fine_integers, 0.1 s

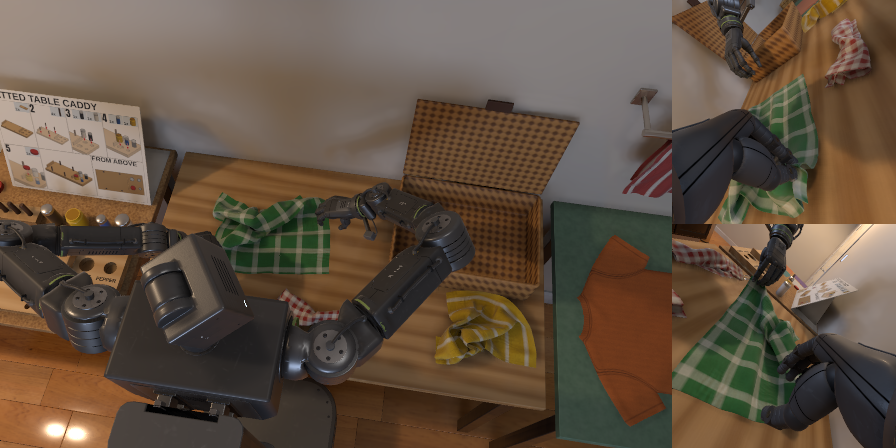R 501 -148 103, 2 17 -98, 9 98 17, 39, tips 12 14 104, 18 65 105, 3 65 105, -10 66 102, -23 67 92. L 367 144 76, 4 -8 -100, -46 88 -9, 0, tips 10 -32 105, 17 -40 105, 2 -41 106, -11 -38 102, -24 -40 92. Base. Camera -160 -248 1420, 45 6 -89, 14 -99 1
50050,-14771,10301,1376,31178,2740,3902,1245,1370,10450,1785,6517,10525,310,6547,10535,-1038,6581,10194,-2316,6740,9172,36708,14402,7627,-7470,30250,-1384,0,1001,-3159,10473,1720,-4017,10482,213,-4097,10552,-1096,-3787,10236,-2355,-4011,9186,0,0,0

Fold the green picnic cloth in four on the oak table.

49795,-14701,10162,1307,31188,2671,3888,1257,1348,10450,1782,6532,10526,313,6552,10531,-1035,6598,10196,-2322,6754,9171,36699,14392,7617,-7476,30258,-1386,0,1621,-5993,9134,1599,-2639,9851,368,-3335,10153,-1091,-3835,10237,-2328,-4083,9184,3,-1,0
